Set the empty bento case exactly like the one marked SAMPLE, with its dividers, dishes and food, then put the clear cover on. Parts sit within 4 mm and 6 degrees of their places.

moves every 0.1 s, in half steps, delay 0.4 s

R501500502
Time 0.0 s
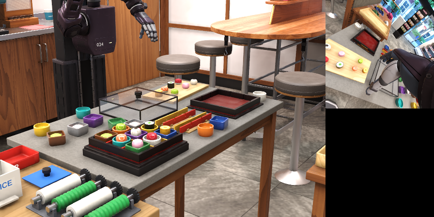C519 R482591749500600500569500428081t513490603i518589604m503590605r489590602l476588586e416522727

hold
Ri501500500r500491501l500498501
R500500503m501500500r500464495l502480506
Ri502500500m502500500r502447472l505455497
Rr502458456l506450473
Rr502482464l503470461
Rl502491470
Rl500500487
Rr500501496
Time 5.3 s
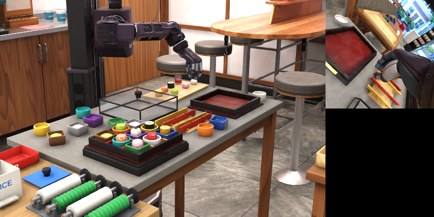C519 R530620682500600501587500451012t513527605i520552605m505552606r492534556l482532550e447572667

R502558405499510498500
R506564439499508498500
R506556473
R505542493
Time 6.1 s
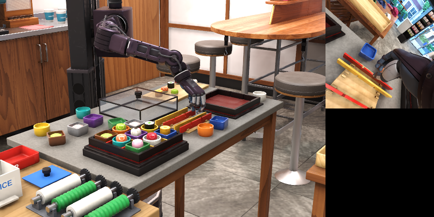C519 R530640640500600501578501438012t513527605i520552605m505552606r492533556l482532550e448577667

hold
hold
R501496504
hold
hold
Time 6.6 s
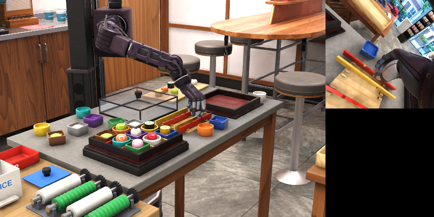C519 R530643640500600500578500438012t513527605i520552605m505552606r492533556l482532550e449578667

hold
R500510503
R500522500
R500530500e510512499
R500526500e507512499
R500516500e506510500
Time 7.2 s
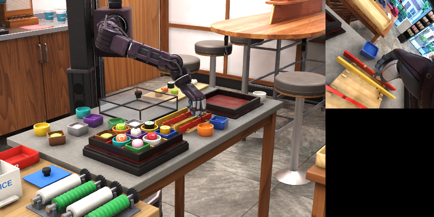C519 R530643640500600500578500438012t513527605i520552605m505552606r492533556l482532550e449578667

hold
hold
hold
Rt500506500i500496500m500494500
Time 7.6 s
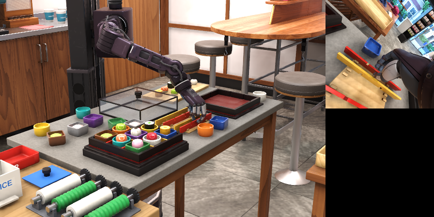C519 R530648640500600500578500438012t513527605i520552605m505552606r492533556l482532550e450579667

hold
Rt500506499i500495500m500494499
Rt500506499i500495500m500494499
Rt500501499i500495500m500499499
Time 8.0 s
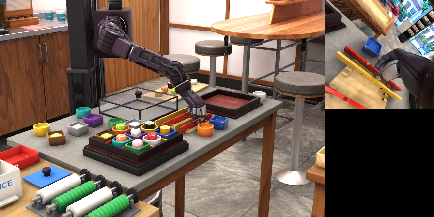C519 R530649640500600500578500438012t513527605i520552605m505551606r492533556l482532550e450580667

R500498503t500504499i500499500m500498499
Rt501512496i499497498m499495497r500501498l501501499
Rt502519493i498494497m499492496r500500497l501500498
R500496503t502519492i498492496m499491495l501500498
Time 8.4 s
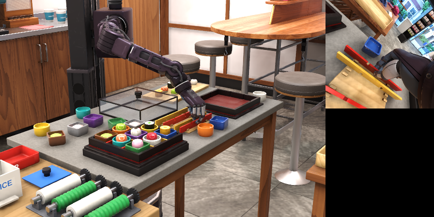C519 R530649640500600500578500438002t513531605i520546606m505546606r492533556l482532550e450580667

R500484503i498491496m500490495r500500498l501500498
R502468506r500500498l501500498
R514450522r500500498l500500498
R531442545r500500498l500500498
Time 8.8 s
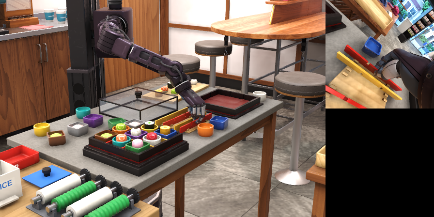C519 R530649640500600500578500438000t513533604i520546605m505546605r492534554l482533549e450580667

R554456575500500503500
R571474597501500504500r500500498l500500498
R580492611
R581498612503500503500
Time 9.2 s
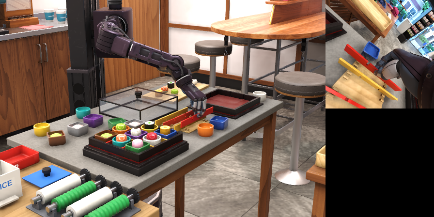C519 R532642642500600500578500438000t513533604i519546605m507546605r492533551l483533546e449579667

R581500612r500501499l500501499
R579500609
R579500609503500500500e596490546
R576500606504500502500i499492497r500501499l500501499e594490553
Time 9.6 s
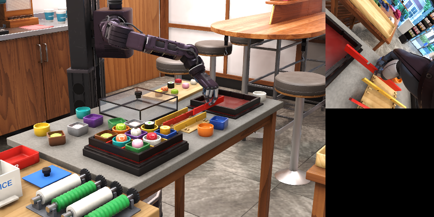C519 R546638661498600501578502438000t513533604i519546605m507546605r492533549l482533544e460576669

R566502594
R553504576
R535506552500500500500
R519508531r499501499l500501500
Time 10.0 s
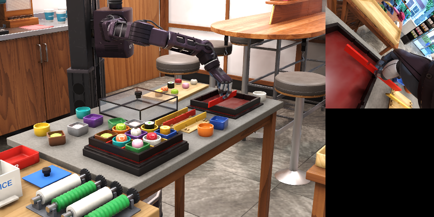C519 R562638682497600502578504438000t513533604i519546605m507546605r492534548l482534543e479574677

R507506515
R502502506
hold
hold
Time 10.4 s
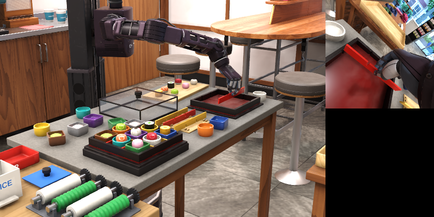C519 R571639696496600503578505438000t513533604i520546605m507546605r492535548l482535543e492574686

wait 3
R497498500
hold
hold
R497498503
hold
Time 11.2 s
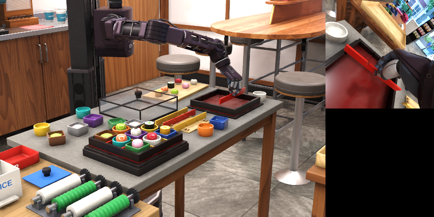C519 R572640697496600503578505438000t513533604i520546605m507546605r491536547l481535543e494575687

hold
R498500501498500501500
R498504501496498501500
R498506501t503517493m497490495
R498506501
R498504501
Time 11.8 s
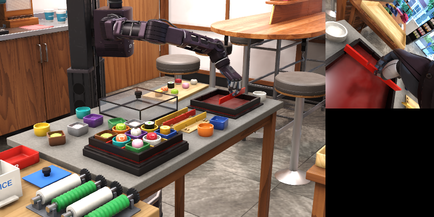C519 R572640697496600503578505438000t513533604i520546605m507546605r491536547l481535543e494575687

R500504500m500492496
hold
R500504500497500497500
R498506501493500492500
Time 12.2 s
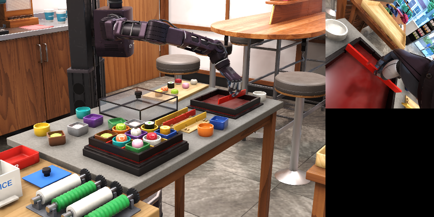C519 R572641696495600502579505438000t514533604i520546605m504545605r491536547l481535543e494575688

R495510504490500488500
R492514507490500488500
R501500502500500500500t501517493m501492496
hold
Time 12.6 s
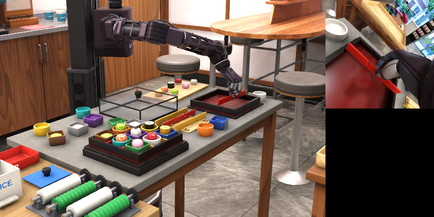C519 R572642696496600501579504438000t514533604i520546605m504545605r491536547l481535543e494576688

R504500499
hold
hold
hold
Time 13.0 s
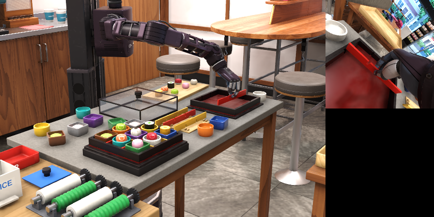C519 R572642696502600496579496438000t514533604i520546605m504545605r491536547l481535543e493576687

hold
R498494501
R498488501
hold
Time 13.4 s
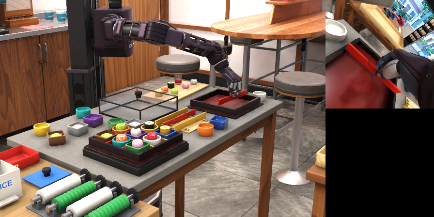C519 R572641696500600498579499438000t514533604i520546605m506545605r491536547l481535543e494576687

hold
hold
hold
R498500504499494498500
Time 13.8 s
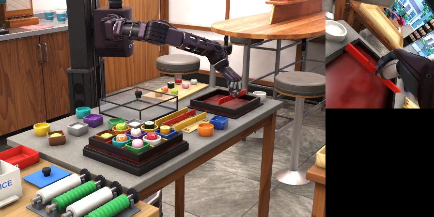C519 R572640696500600498579499438000t514533604i520546605m506545605r491536547l481535543e493575687

R497502505496488498500
R495504504
R497504503500496500500
R498504501
R500504500
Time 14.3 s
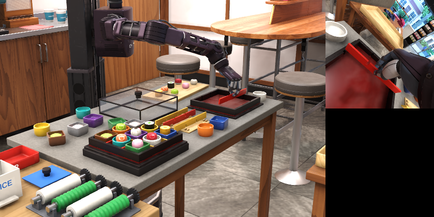C519 R572640696501600497580498440000t514533604i520546605m506545605r491536547l481535543e493575687

R500504500499500498500
R498502501496500495500
R495504504491500489500
R492508507488500486500
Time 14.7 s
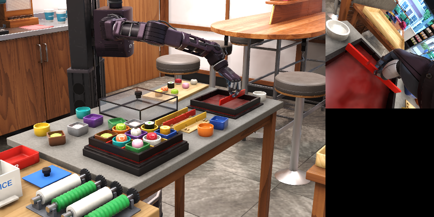C519 R572641696501600497582498443000t514533604i520546605m506545605r491536547l481535543e493576686

R494510505490500488500t500517493i497491496m499491495
R497510505
R498508504
R500510503
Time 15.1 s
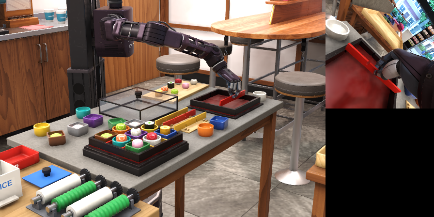C519 R572643696505600493582492443000t514533604i521546605m506545605r491536547l481535543e492577686

R498510501
R498510501
R500508503
R500508503
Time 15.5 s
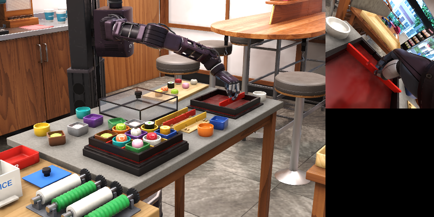C519 R572645697509599490581487443000t513533604i519546605m506545605r491536547l481535543e492578685

hold
hold
hold
Rt500509497i500495498m499495498
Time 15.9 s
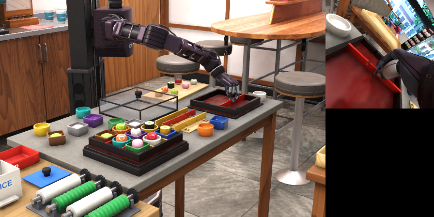C519 R572647697509599490581487443000t513533604i519546605m506545605r491536547l481535543e492580686

Rt500501500i500499500m500499500
Rt500498500i500502500m500502500
Rt500496500i500504500m500504500
Rt500493499i500508499m500509499r500500501l500500501
Rt499493500i500506500r500500503l500499503
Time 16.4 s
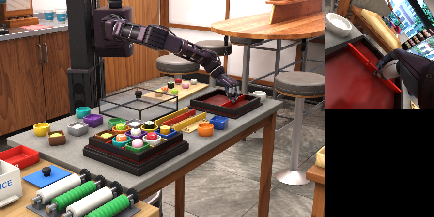C519 R572647697509599490581487443001t513533605i520547605m506546606r491536547l481535543e493580686

Rt499496500i500503500m499504500r500499503l501498504
Rr500498505l501497504
R498494501r500499503l501499504
R498486501r500501503
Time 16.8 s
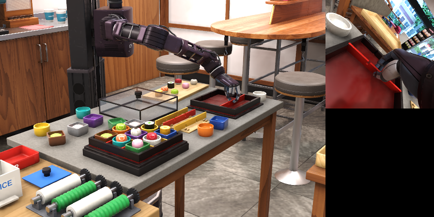C519 R572648696509599490581487443012t513527604i519553605m506552605r491536548l481535543e492580686

R498476501504500505500r500500502l500500502
R501466502512500511500e497472500
R501464502515500514500
R501472502513500512500r500500501
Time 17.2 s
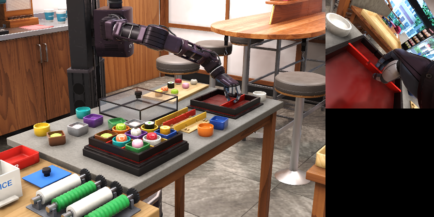C519 R572647696509599490581487443017t512525604i520554605m505554605r491534553l482533548e492580686

R498484501509500508500
hold
R498496501
hold
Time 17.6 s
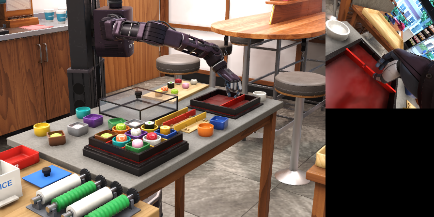C519 R572641697502600497582496443017t512525604i520554605m505554605r491534554l482533550e492576686

hold
hold
R498490501e500490500
R498474501e500474500
R497458503e499458498
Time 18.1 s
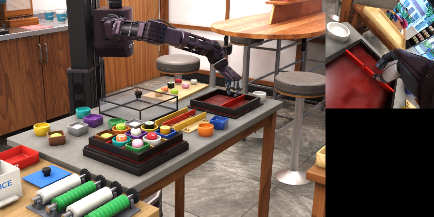C519 R572640697500600500582500443017t512525604i520554605m505554605r491534555l482533550e492575686

R498452504e500454500
R498458501e500460500
R498472501e500474500
hold
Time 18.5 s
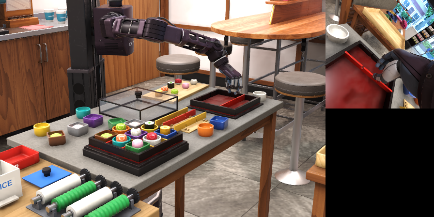C519 R572637696500600500582500443017t512525604i520554605m505554605r491534555l482533550e492573686

hold
hold
R488492495m500499500
R473486484
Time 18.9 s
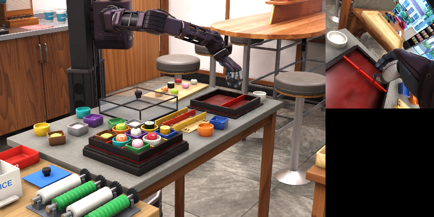C519 R572630696500600500582500443017t512525604i520554605m505554605r491534555l482533550e492565686

R446486462
R422490441500502500500
R402496424500504500500
R391498417500504500500e385504444
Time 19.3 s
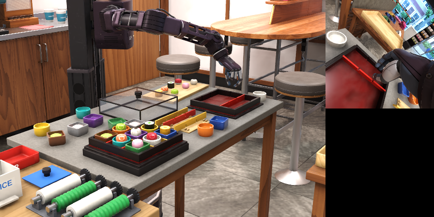C519 R571629696500600500582500443017t512525604i520554605m505554605r491534555l482533550e491564685

R387498416500504500500e376506452
R387498416498504501500
R387500416500504503500
R386502414
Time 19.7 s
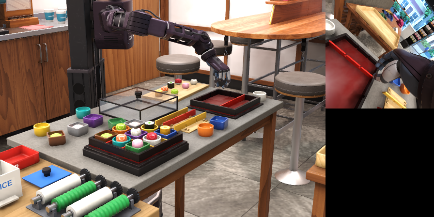C519 R555628683501600500581500441017t512525604i520554605m505553605r491534555l482533550e477564676

R390510416500504500500
R398522422
R430546447
R462566472
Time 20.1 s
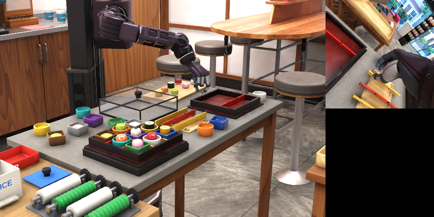C519 R533628666500600500580500439017t512525604i520554605m505553605r491534555l482533550e453567668

R489564491
R500548500
R500524503500502500500
hold
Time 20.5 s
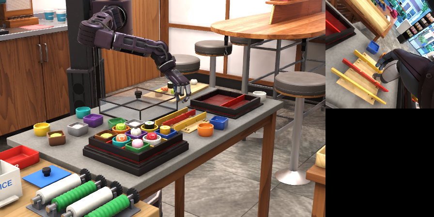C519 R516634652501600500579499438017t512525604i520554605m505553605r491534555l482533550e432572668

hold
hold
hold
hold
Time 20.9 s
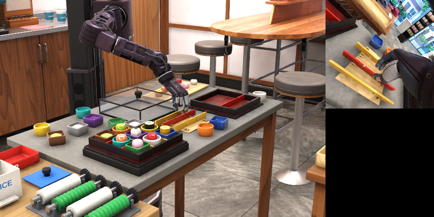C519 R515643652500600500578500438017t512525604i520554605m505553605r491534555l482533550e434572667

hold
R503500503
hold
R503500503
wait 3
R500512503
